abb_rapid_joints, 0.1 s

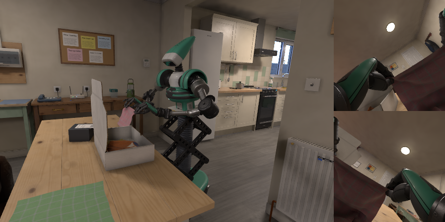R joints 30 53 -70 133 -70 -67 98, 458 -82 938, 91 12 -39, 39 6 92, 0, tips 12 41 124, 21 47 124, 3 46 125, -12 47 122, -28 86 110. L joints 42 64 -83 136 -68 -72 108, 454 123 939, 91 -14 -39, -39 5 -92, 0, tips 15 -41 124, 21 -49 125, 6 -45 124, -13 -47 121, -28 -49 109. Torso joints 219. Base. Camera 841 1266 1205, -47 -86 -21, -88 47 3
T_ROB_R: MoveAbsJ [30.0,52.7,-70.4,133.4,-69.7,-67.5,97.7], vmax, fine, tool0;
T_ROB_R: g_MoveTo 0.0;
T_ROB_R: Set_thumb [12.3,40.8,123.8];
T_ROB_R: Set_index [21.3,46.6,124.4];
T_ROB_R: Set_middle [2.7,46.2,124.7];
T_ROB_R: Set_ring [-12.3,46.9,122.0];
T_ROB_R: Set_little [-27.7,85.6,109.7];
T_ROB_L: MoveAbsJ [42.4,64.3,-83.0,136.1,-68.5,-71.6,108.4], vmax, fine, tool0;
T_ROB_L: g_MoveTo 0.0;
T_ROB_L: Set_thumb [15.4,-41.2,124.1];
T_ROB_L: Set_index [21.3,-49.1,125.3];
T_ROB_L: Set_middle [5.5,-45.3,124.4];
T_ROB_L: Set_ring [-12.9,-46.6,121.2];
T_ROB_L: Set_little [-27.7,-48.9,109.3];
Set_torso [219.5];
Set_base [0.0,0.0,0.0];

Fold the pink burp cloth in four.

T_ROB_R: MoveAbsJ [30.7,53.0,-69.0,135.6,-68.1,-67.4,96.1], vmax, fine, tool0;
T_ROB_R: Set_thumb [20.5,76.9,103.5];
T_ROB_R: Set_index [18.1,26.8,113.8];
T_ROB_R: Set_middle [5.3,36.9,119.4];
T_ROB_L: MoveAbsJ [43.2,65.3,-81.5,138.3,-67.2,-71.3,106.8], vmax, fine, tool0;
T_ROB_L: Set_thumb [20.4,-77.1,104.3];
T_ROB_L: Set_index [18.3,-26.4,113.4];
T_ROB_L: Set_middle [4.8,-36.4,118.7];
T_ROB_L: Set_ring [-12.9,-46.4,121.1];
Set_base [0.0,0.1,0.0];
